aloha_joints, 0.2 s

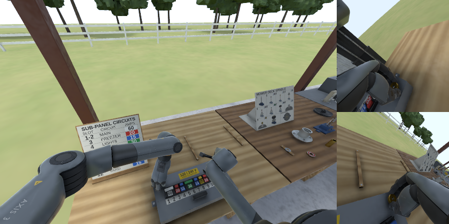R joints -23 23 -8 123 -13 -76 62, 403 -386 71, 1 0 -100, 67 -74 0, 14, tips 9 32 122, 25 63 124, 6 64 124, -13 40 62. L joints 71 10 -86 77 101 -99 -130, 398 -59 71, 0 -1 -100, 86 -52 1, 15, tips 20 -30 123, 25 -63 124, 6 -60 124, -13 -41 61. Torso joints 798. Base. Camera 133 -25 706, 76 -24 -61, -30 -95 0
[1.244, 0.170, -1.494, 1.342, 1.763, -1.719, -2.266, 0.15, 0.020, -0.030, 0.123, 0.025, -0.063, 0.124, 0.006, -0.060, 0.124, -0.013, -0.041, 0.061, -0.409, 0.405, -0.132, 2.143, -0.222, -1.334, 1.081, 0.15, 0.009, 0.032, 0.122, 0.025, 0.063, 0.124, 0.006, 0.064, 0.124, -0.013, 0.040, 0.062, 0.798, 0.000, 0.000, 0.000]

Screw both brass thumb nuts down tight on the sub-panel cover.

[1.270, 0.149, -1.532, 1.340, 1.745, -1.741, -2.368, 0.00, 0.024, -0.079, 0.093, 0.023, -0.036, 0.112, 0.006, -0.038, 0.110, -0.013, -0.041, 0.059, -0.363, 0.349, -0.141, 2.110, -0.299, -1.433, 1.167, 0.00, 0.026, 0.080, 0.093, 0.023, 0.035, 0.111, 0.006, 0.039, 0.110, -0.013, 0.040, 0.060, 0.798, 0.000, 0.000, 0.000]
